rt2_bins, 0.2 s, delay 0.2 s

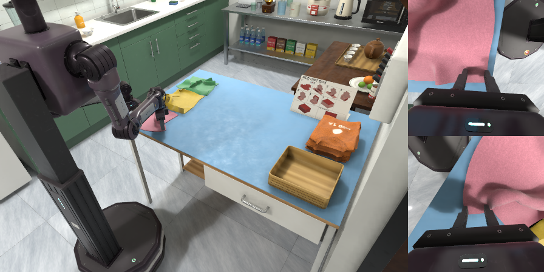R 449 -121 820, 0 0 -100, 79 62 0, 37. L 428 82 818, 0 0 -100, -98 18 0, 38. Base. Camera -499 -964 1739, 66 40 -63, 48 -88 -6

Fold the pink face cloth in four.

0 128 128 127 129 127 128 169 128 128 127 128 128 128 166 128 128 128
